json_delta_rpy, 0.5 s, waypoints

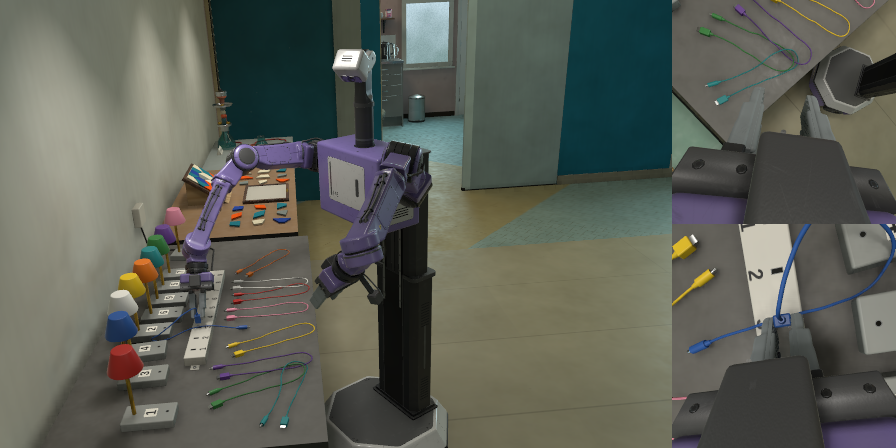R 655 -51 884, 29 50 -82, 86 -50 0, 16. L 531 469 1117, 6 -64 -77, -99 -16 5, 40. Base. Camera 1172 1490 1757, -52 -78 -36, -82 57 -4

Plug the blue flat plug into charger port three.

{"right": {"position": {"x": 2.3, "y": 3.3, "z": -8.0}, "rotation": {"roll": -0.2, "pitch": 0.3, "yaw": -0.2}, "grip": 0.00}, "left": {"position": {"x": -0.8, "y": 0.3, "z": -0.2}}}
